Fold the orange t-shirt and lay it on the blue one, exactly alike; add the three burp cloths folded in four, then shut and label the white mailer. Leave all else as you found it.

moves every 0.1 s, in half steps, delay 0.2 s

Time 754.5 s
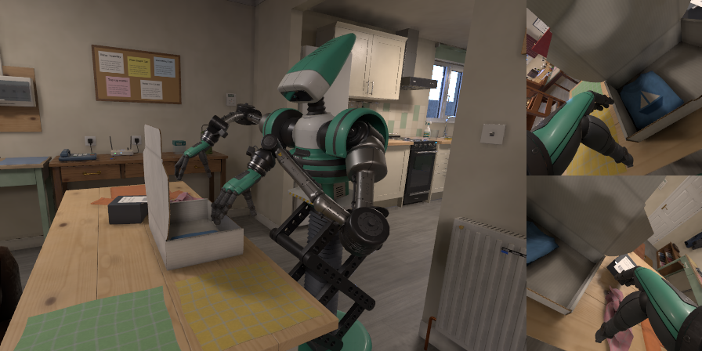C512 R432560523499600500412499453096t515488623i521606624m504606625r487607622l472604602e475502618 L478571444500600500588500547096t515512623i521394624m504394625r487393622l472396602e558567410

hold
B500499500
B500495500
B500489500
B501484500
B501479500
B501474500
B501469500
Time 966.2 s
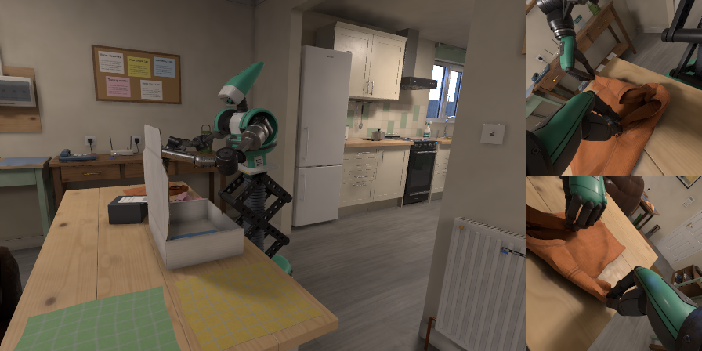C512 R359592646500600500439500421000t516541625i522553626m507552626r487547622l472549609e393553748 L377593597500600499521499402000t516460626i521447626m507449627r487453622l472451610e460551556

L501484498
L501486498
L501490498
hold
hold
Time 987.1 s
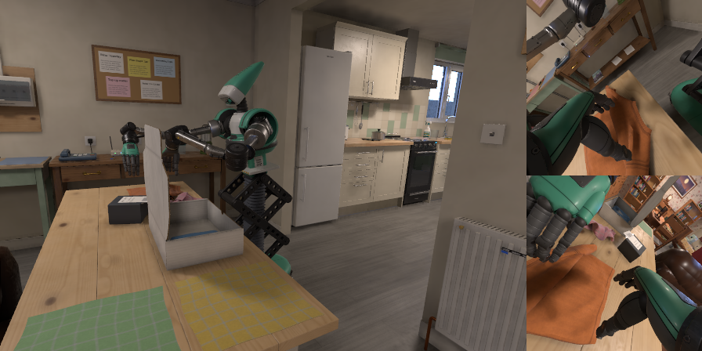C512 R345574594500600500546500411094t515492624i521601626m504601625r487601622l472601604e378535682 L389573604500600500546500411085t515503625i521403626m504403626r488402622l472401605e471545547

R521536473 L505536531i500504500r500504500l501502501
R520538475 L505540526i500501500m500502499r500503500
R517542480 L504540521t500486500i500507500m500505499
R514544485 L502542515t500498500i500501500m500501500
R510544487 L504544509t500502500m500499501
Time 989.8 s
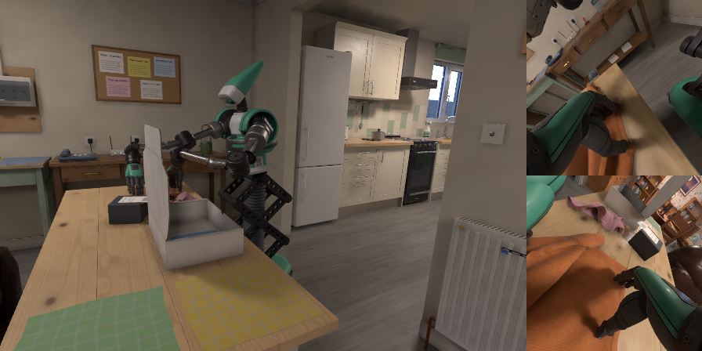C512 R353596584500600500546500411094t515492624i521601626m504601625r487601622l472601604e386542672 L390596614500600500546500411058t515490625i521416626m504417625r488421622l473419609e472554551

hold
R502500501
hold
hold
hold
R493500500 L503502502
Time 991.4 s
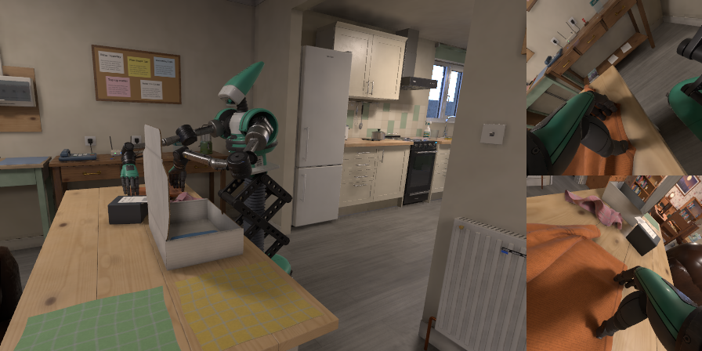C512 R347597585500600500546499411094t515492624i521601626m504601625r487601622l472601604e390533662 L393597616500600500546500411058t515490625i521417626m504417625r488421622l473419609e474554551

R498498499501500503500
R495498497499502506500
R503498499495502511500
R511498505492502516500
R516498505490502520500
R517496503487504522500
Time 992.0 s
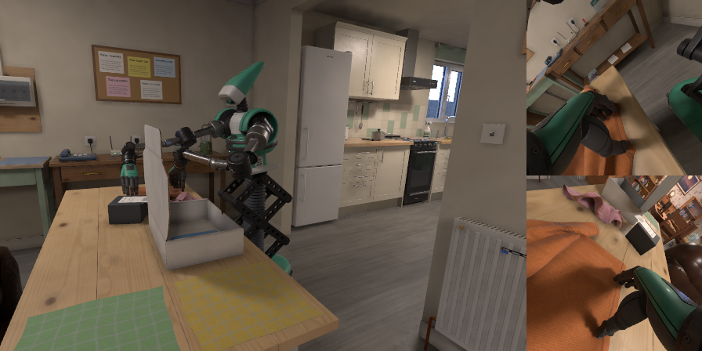C512 R347597584495600498545501411094t515492624i521601626m504601625r487601622l472601604e387539669 L393597616500600500546500411059t515490625i521417626m504417625r488422622l473419609e474554551

R515498502488504523500
R511500502489504522500
R510502499489504522500
R509504501490504520500
R509504501492504516500
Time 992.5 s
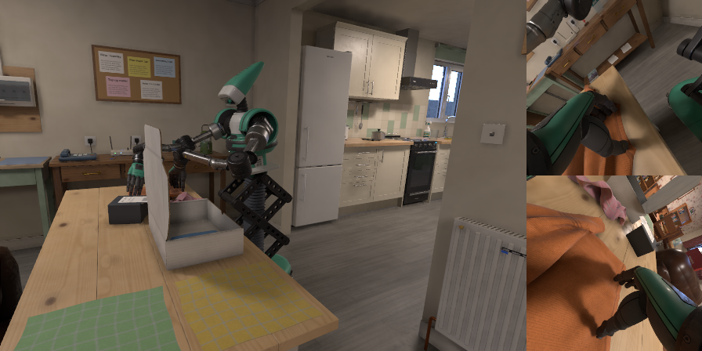C512 R349596585474596490541501409094t515492624i521601626m504601625r487601622l472601604e383550687 L393597616500600500546500411058t515490625i521417626m504417625r488422622l473419609e474554551

R504502500494504510500
hold
hold
hold
Ri500500499
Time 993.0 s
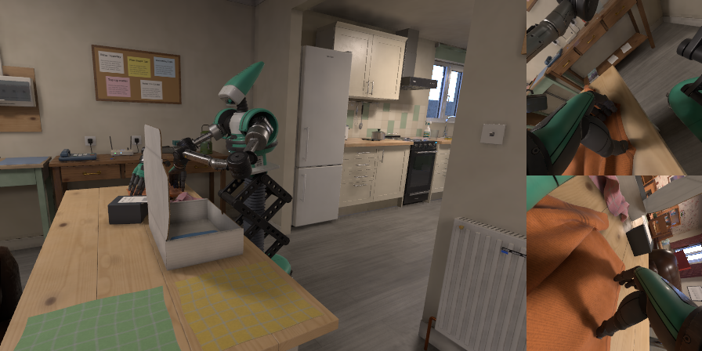C512 R350597585462591485538500407094t515492624i521601626m504601625r487601622l472601604e383554693 L393597616500600500546500411058t515490625i521417626m504417625r488422622l473419609e474554551

hold
hold
R498502499
Ri500499500
Ri500499501
hold
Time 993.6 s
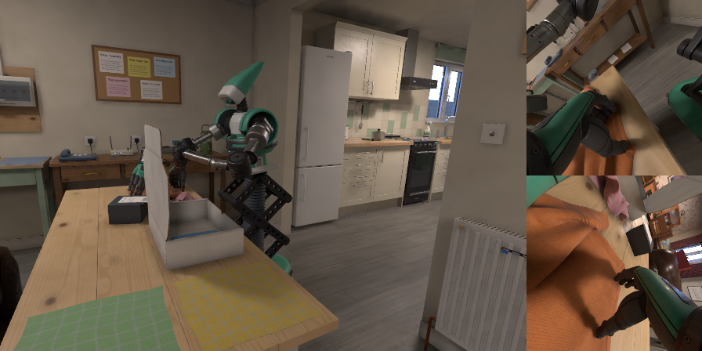C512 R350597585462591485538500407094t515492624i521602625m504601625r487601622l472601604e383554693 L393597616500600500546500411058t515490625i521417626m504417625r488422622l473419609e474554551

hold
R500502500
hold
Ri500499500
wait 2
R497502501
hold
R500502500502500501500i501498501
R500502500
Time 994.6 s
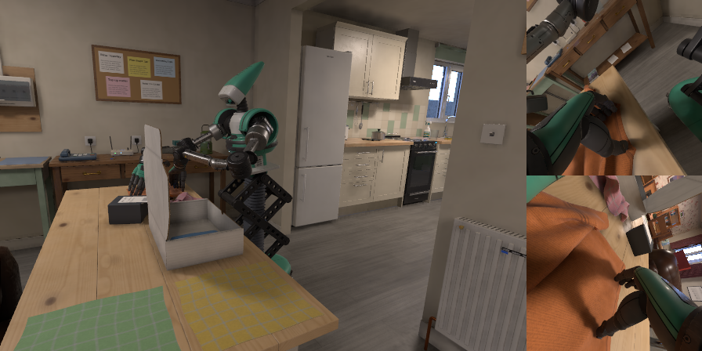C512 R350597585462591484538500407094t515492624i521602625m504601625r487601622l472601604e383554693 L393597616500600500546500411058t515490625i521417626m504417625r488422622l473419609e474554551

hold
R498504499505500503500
R498506499510498503500
R491506499 L503502502
R483506501 L507502504
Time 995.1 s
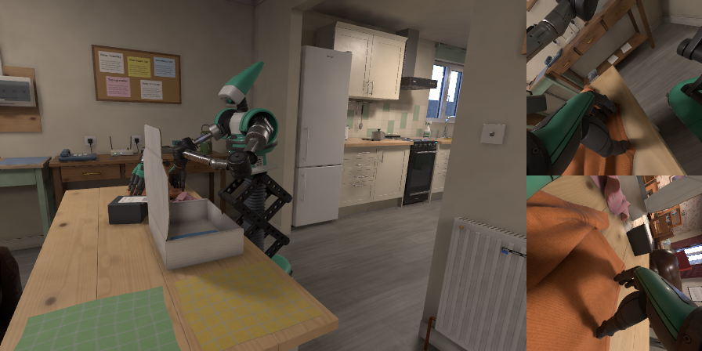C512 R350597585461591486538502408094t515492624i521601626m504601625r487601622l472601604e383553692 L393597616500600500546500411058t515490625i521417626m504417625r488422622l473419609e474554551

R480504502 L507504504
R478502501i501497501 L507504504
R478500501i501496501 L509502505
R478498501i501496501 L509502505
R478498501 L509502505
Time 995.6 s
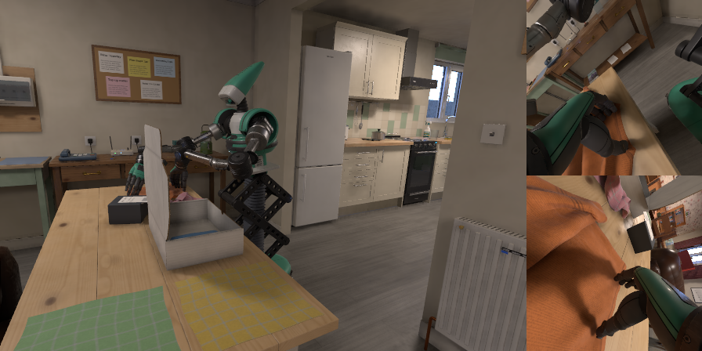C512 R346596585462591487539503408094t515492624i521602625m504601625r487601622l472601604e382552690 L395597617499600500546500411058t515490625i521417626m504417625r488422622l473419609e475554551

R480498502 L509502505
R481498500 L509502505
R479498499 L509502505
R482496499i499500500 L509502505
R482498499 L509502505
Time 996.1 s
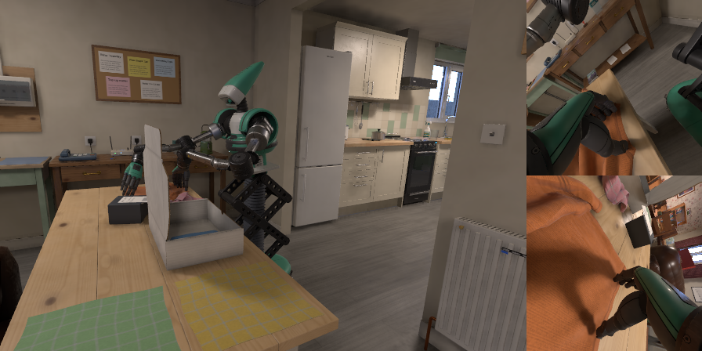C512 R341596585461591488539504408093t515492624i522599626m504601625r487601622l472601604e382550688 L397597618500600500546500411058t515490625i521417626m504417625r488422622l473419609e476554551

R479498499i499502500 L510502506
R479498499 L510502506
R481500500 L509502505
R481502500 L507502504
R487502499 L505502503
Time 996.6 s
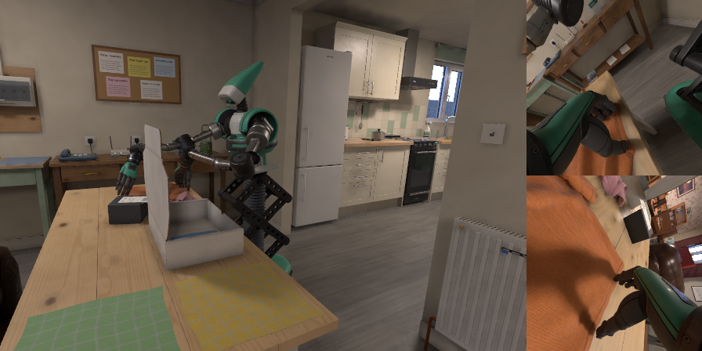C512 R336596585461591488539504408094t515493624i521601626m504601625r487601622l472601604e382548685 L399597620500600500546500411058t515490625i521417626m504417625r488422622l473419609e477554550

R496502500
hold
hold
R504488512499502502500
R509478524i500500499
R513482541
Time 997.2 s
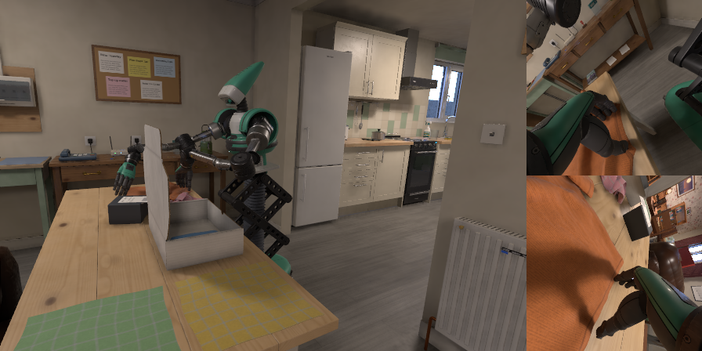C512 R333596585461591488539504408094t515493624i521601626m504601625r487601622l472601604e382547683 L400597620500600500546500411058t515490625i521417626m504417625r488422622l473419609e477554550

R517494550i500501500
R520500552i500501500
R520502547
R518516536
R514528523
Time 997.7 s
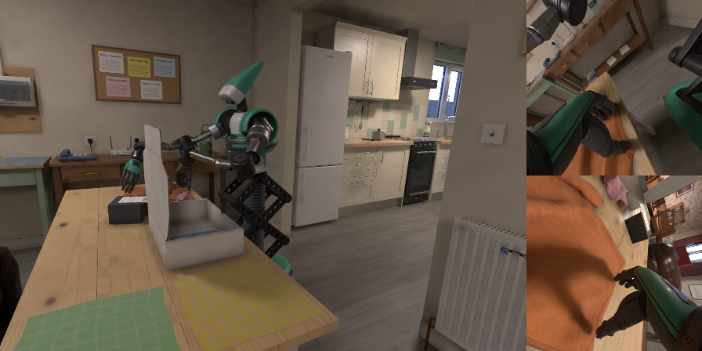C512 R337593595460591488538504408094t515492624i521603625m504601625r487601622l472601604e380551698 L400597620500600500546500411059t515490625i521417626m504417625r488422622l473419609e477554550

R508520510
Rt500501500i500506498r500499500
R502506501501500498500t500505501i501504499m500498500r500496500l500497502
Rt500510502i502501500m500497500
R500504500t500510502i502499500m500496500r500496500
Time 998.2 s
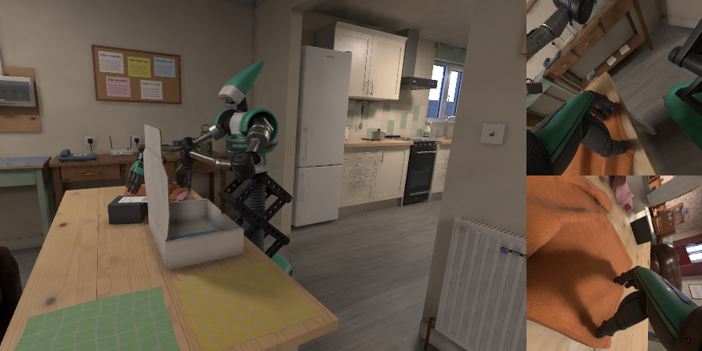C512 R340596601460591487538504407092t515493624i519598626m504601625r487601622l472601604e381554705 L400597620500600500546500411059t515490625i521416626m504417625r488422622l473419609e477554550

Rt500506501i502499500l500499501
Rt500500499i502500500m500499500r500498500
Rt500497499r500498500l500499500
Rt500496499
Rm500499500r500498500l500498501
